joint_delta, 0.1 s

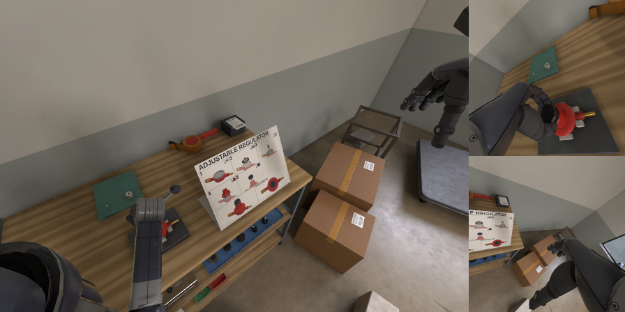R joints 47 96 -37 93 71 -115 34, 480 -257 577, 0 0 -100, 100 0 0, 96, tips 15 -12 123, 21 106 124, 4 106 125, -13 107 122, -28 104 102. L joints 87 -5 -66 105 -29 -76 43, 386 382 114, 0 -2 -100, -41 -91 2, 33, tips 16 -22 124, 24 -70 125, 5 -70 125, -10 -41 59, -21 -40 53. Torso joints 775. Base. Head 12 44. Camera 113 17 780, 70 15 -70, 21 -98 0

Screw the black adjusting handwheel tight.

R499500500501500500501500 L476446635531637607185485t500469490i498515496m500515495r500499499l500499498 B500500500
